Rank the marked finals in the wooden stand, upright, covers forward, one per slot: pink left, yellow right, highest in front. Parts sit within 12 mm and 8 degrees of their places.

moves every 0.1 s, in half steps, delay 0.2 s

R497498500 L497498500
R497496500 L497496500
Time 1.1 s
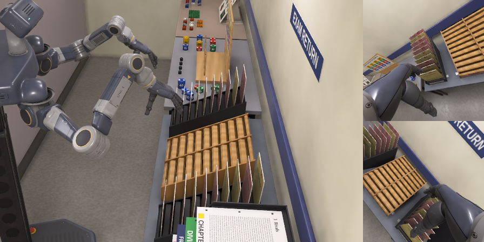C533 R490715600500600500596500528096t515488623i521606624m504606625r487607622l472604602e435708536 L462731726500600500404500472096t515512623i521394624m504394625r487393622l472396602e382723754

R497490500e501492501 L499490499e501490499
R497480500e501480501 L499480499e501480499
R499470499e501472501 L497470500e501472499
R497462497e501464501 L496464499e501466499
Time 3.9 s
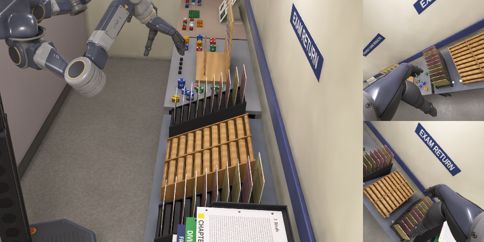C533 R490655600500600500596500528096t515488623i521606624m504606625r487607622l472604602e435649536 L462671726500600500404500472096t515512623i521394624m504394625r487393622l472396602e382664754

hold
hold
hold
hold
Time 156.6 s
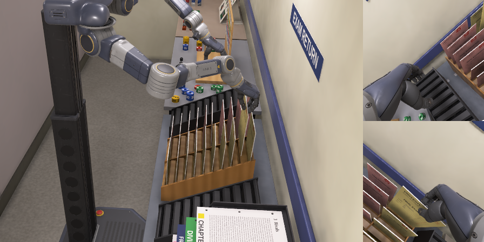C533 R571726625500599511599498512000t515539624i521553625m504551625r488548622l472549609e491665560 L548730736500600500401500516060t515491625i521416625m504415626r488415622l472413609e469633778

R500528494499502499500
R502516489
R506510484 L497498497
R505512486e503500503
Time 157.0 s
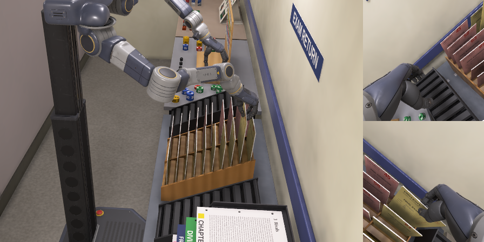C533 R572733625501600509599498511000t515539624i521553625m504551625r488548622l472549609e491669561 L548730736500600500401500516060t515491625i521416625m504415626r488415622l472413609e469633778

R500516494
R493522502497500500500
R485532511494500500500
R481540518494500500500
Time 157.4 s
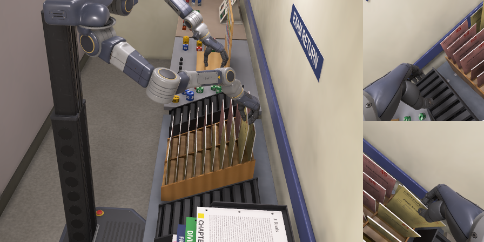C533 R573736623501600509599498511000t515539624i521553625m504551625r488548622l472549609e491670562 L548730736500600500401500516060t515491625i521416625m504415626r488415622l472413609e469633778

R485546519492500500500
R491548519490500499500e515516532
R495538517492500500500
R496526510492500500500
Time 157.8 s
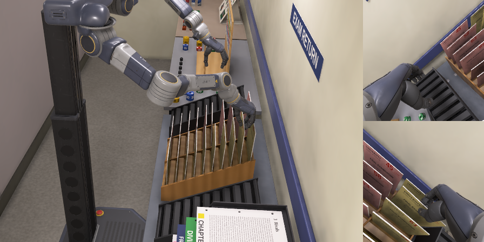C533 R570746627500600503599499511000t515539624i521553625m504551625r488548622l472549609e492674567 L548730736500600500401500516060t515491625i521416625m504415626r488415622l472413609e469633778

R496512504
hold
hold
Rt500507497i499495498
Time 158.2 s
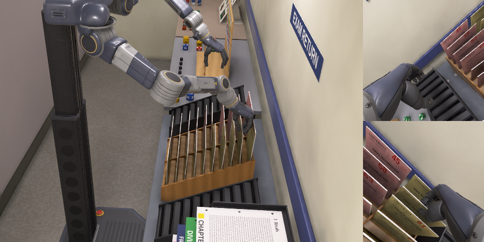C533 R570751629500600498599500511000t515539624i521553625m504551625r488548622l472549609e494675570 L548730736500600499401500516060t515491625i521416625m504415626r488415622l472413609e469633778

Rt500502499i500498499m500500499r500499500
R499500499t500499500i500501500m500501500r500501500l500501500
Rt500498500i500502500m500503500r500503500l500503500
Rt500497500i500503500m500504500r500505500l500504500
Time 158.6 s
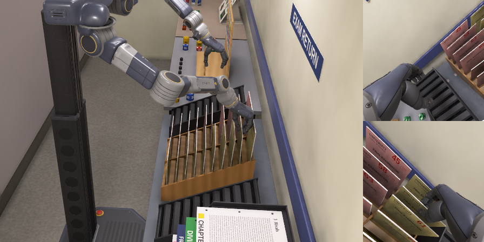C533 R570751629500600498599500511000t515538624i521554625m504552625r488548622l472549609e494675570 L548730736500600500401500516060t515491625i521416625m504415626r488415622l472413609e469633778

Rt500496500i500504500m500505500r500505500l500505500
Rt500496500i500506500m500507500r500511500l501507500
Rm500506501r500508500l500509500
Rr500506500l500508500
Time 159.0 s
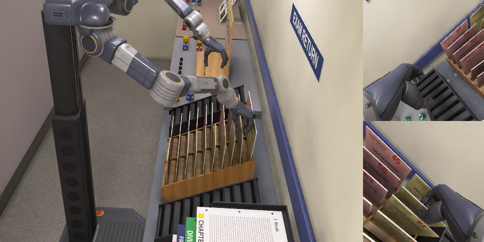C533 R570751629500600499599500511009t515534624i521558625m504557625r488556622l472555609e494676570 L548730736500600500401500516060t515491625i521416625m504415626r488415622l472413609e469633778

hold
hold
hold
R499496499
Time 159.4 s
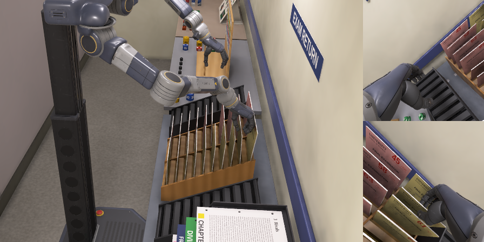C533 R570751629500600499599500511014t515532624i521561625m504561625r488561622l472563609e494676570 L548730736500600500401500516060t515491625i521416625m504415626r488415622l472413609e469633778

R499490499
R499478499
R499460499
R497442497
R491428492e502460480
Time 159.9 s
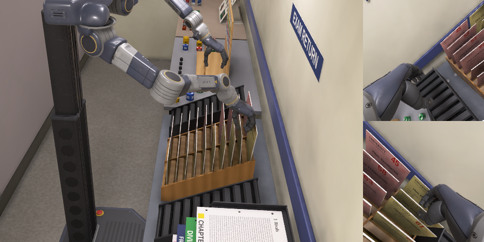C533 R570746629500600499599500511014t515532624i521561625m504561625r488561622l472563609e494673569 L548730736500600500401500516060t515491625i521416625m504415626r488415622l472413609e469633778

R484420485t500495500i500505500m500505500r500505500l500505500e499456475
R472422475501502501500t500487500i500513500m500513500r500510500l500512501e485460463
R460430464501504501500t500487500i500513500m500513500r500510500l500513500e473462452
R446438452r500510500l500509500
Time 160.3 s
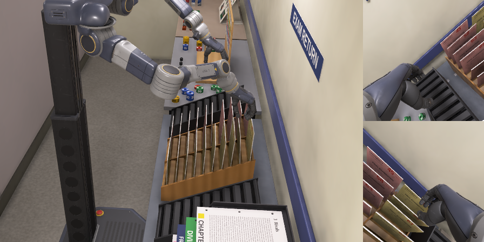C533 R567730626500600499599500510024t515527624i521566625m504567625r488566622l472569609e492665562 L548730736500600499401500516060t515491625i521416625m504415626r488415622l472413609e469633778

R437446444500502500500
R434452441501504501500
R435456444e442474448
R444460452501502501500e447474458
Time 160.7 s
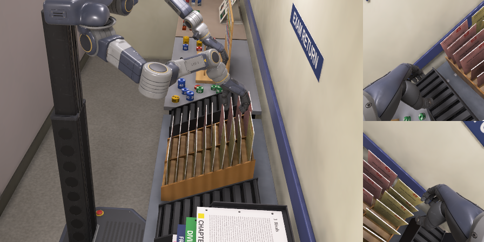C533 R554717615500600500600500508041t515519624i521575625m504575626r488576622l472578609e481659549 L548730736500600499401500516060t515491625i521416625m504415626r488415622l472413609e469633778

R455468463e456480468
R470480473500502500500e472488483
R482488484e485492492
hold
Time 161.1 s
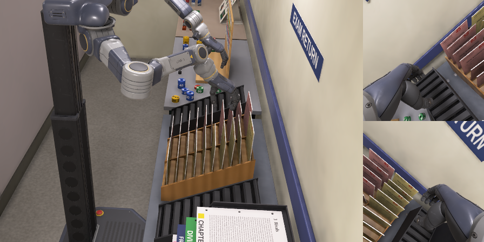C533 R545710606500600500600500506042t515518624i521575625m504575626r488576622l472578609e471654541 L548730736500600500401500516060t515491625i521416625m504415626r488415622l472413609e469633777

R496498499
hold
hold
hold
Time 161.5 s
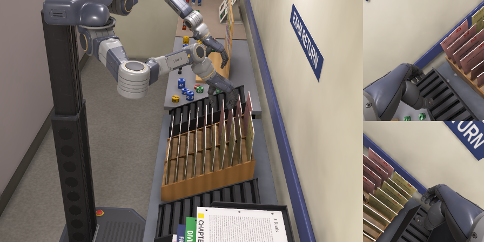C533 R544710605500600500600500506042t515518624i521575625m504575626r488576622l472578609e469654540 L548730736500600500401500516060t515491625i521416625m504415626r488415622l472413609e469633777

hold
hold
hold
hold
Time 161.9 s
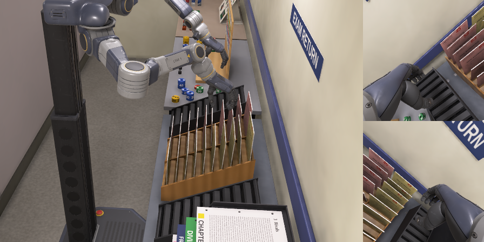C533 R544710605500600500600500506042t515518624i521575625m504575626r488576622l472578609e470654540 L548730736500600500401500516060t515491625i521416625m504415626r488415622l472413609e469633778

hold
hold
hold
hold
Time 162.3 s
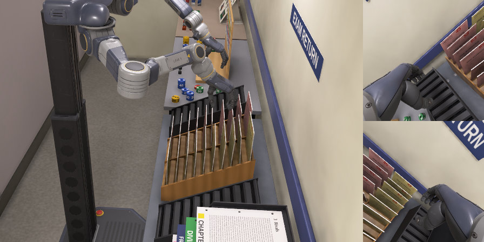C533 R544710605500600500600500506042t515518624i521575625m504575626r488576622l472578609e470654540 L548730736500600500401500516060t515491625i521416625m504415626r488415622l472413609e469633777

done
